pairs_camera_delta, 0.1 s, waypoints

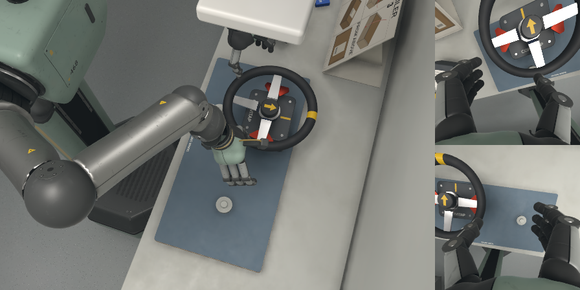R 67 37 1074, 39 35 85, -9 93 -35, 89, tips 0 -54 145, 23 53 147, 0 52 147, -23 53 147. L 95 -238 1202, 27 43 86, -64 75 -17, 92, tips 0 57 145, 23 -52 147, 0 -53 147, -23 -52 147. Base. Camera 1283, -5 -36 -93

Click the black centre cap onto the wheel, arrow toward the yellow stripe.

R: position x=+0 y=+0 z=+0 rotation rx=-0.1 ry=-0.1 rz=-0.1 grip=+1 thumb thumb_x=+0 thumb_y=+0 thumb_z=+0 index index_x=+0 index_y=+0 index_z=+0 middle middle_x=+0 middle_y=+0 middle_z=+0 ring ring_x=+0 ring_y=+0 ring_z=+0 | L: position x=-20 y=-42 z=-2 rotation rx=-3.2 ry=+0.5 rz=-6.8 grip=+6 thumb thumb_x=+0 thumb_y=+3 thumb_z=+0 index index_x=+0 index_y=-4 index_z=+0 middle middle_x=+0 middle_y=-3 middle_z=+0 ring ring_x=+0 ring_y=-4 ring_z=+0 | base forward=-1 left=+0 turn_left=+0.0
